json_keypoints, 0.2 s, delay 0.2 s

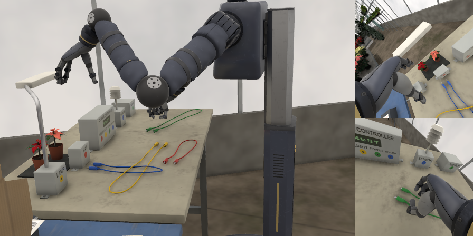R 458 -184 50, 7 31 -95, 97 -25 -1, 15, tips 17 26 106, 17 67 108, 6 44 75, -10 40 66, -21 39 59. L 529 352 336, 0 0 -100, -100 0 0, 96, tips 15 12 123, 21 -106 124, 4 -106 125, -13 -107 122, -28 -104 102. Base. Camera -195 1575 571, 29 -92 -27, -96 -29 -4
{"right": {"points": [449.2, -222.0, 163.4, 441.5, -180.0, 49.9, 475.0, -188.6, 49.7], "thumb": [17.3, 25.6, 106.1], "index": [17.3, 66.6, 107.6], "middle": [6.5, 43.7, 74.7], "ring": [-10.0, 40.2, 66.1], "little": [-21.1, 38.8, 59.4]}, "left": {"points": [529.3, 352.3, 456.4, 471.1, 352.2, 336.5, 587.1, 352.2, 336.4], "thumb": [15.0, 12.0, 123.1], "index": [21.1, -105.6, 124.2], "middle": [4.0, -106.2, 125.3], "ring": [-12.6, -106.9, 121.5], "little": [-28.2, -104.4, 102.2]}, "base": [0.0, 0.0, 0.000]}

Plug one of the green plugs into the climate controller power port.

{"right": {"points": [438.6, -225.0, 146.6, 433.3, -183.2, 33.2, 463.1, -191.0, 33.2], "thumb": [17.1, 27.6, 106.7], "index": [16.8, 66.8, 107.6], "middle": [6.5, 43.7, 73.7], "ring": [-10.0, 40.1, 66.4], "little": [-21.3, 38.8, 60.1]}, "left": {"points": [529.3, 352.4, 456.5, 471.2, 352.3, 336.5, 587.2, 352.4, 336.5]}, "base": [0.1, 0.0, 0.000]}
